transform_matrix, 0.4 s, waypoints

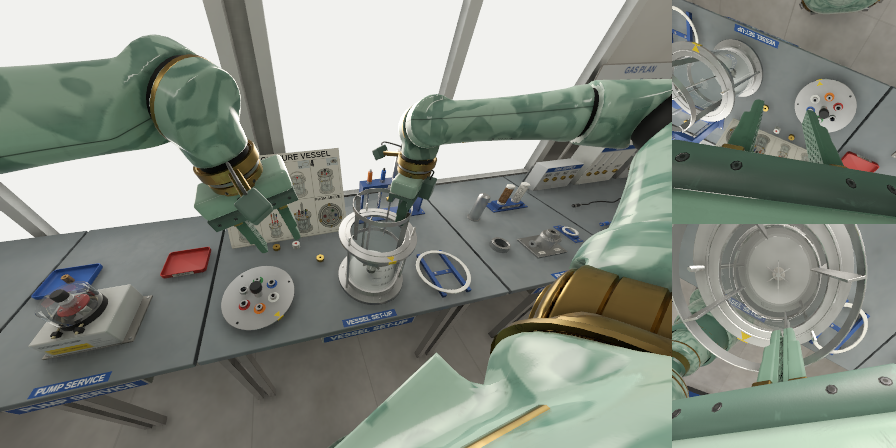R 371 -391 1077, 1 1 -100, 40 -92 -1, 2. L 387 -110 1158, 0 -24 -97, 26 94 -23, 45. Base. Head -34 42. Camera 126 -47 1412, 62 -41 -67, -55 -83 0
right matrix: 0.915 0.403 0.005 0.371 0.403 -0.915 0.010 -0.391 0.009 -0.007 -1.000 1.077; gripper: 0.002
left matrix: -0.967 0.256 -0.001 0.387 0.249 0.938 -0.241 -0.110 -0.060 -0.233 -0.971 1.158; gripper: 0.045
base: 0.000 0.000 0.000
head: -0.588 0.727

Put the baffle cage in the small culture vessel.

right matrix: 0.915 0.403 0.008 0.371 0.403 -0.915 0.011 -0.391 0.012 -0.007 -1.000 1.025; gripper: 0.000
